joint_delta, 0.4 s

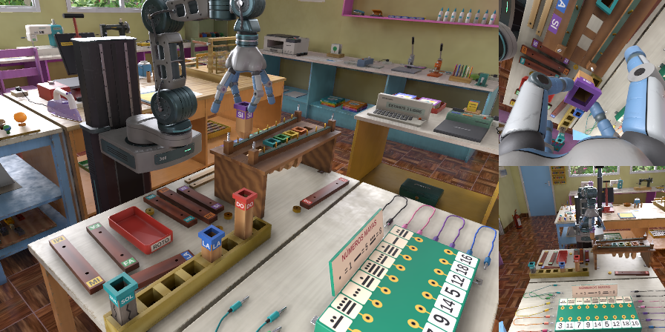R joints -2 -9 -13 101 -3 92 29, 482 60 370, 1 0 -100, 97 -24 1, 44, tips 0 -31 157, 97 0 156, 0 32 157, -98 0 156. Torso joints 569. Base. Camera 1121 -672 642, -58 69 -44, 75 66 5

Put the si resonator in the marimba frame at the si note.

R415469473623536409572485t500509497i501500500m500484494r500500500 B500500500
